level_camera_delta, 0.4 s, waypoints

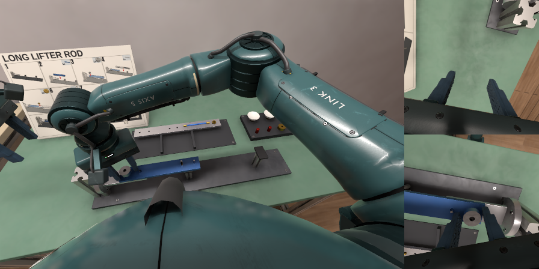R -204 381 193, 0 100 0, -83 0 -55, 37. L -435 308 222, 0 100 0, 18 1 -98, 57. Base. Head -10 50. Camera 484, 0 77 64, 100 0 0

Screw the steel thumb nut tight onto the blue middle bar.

R500500500500500500463 L500500500500500500500 B500500500
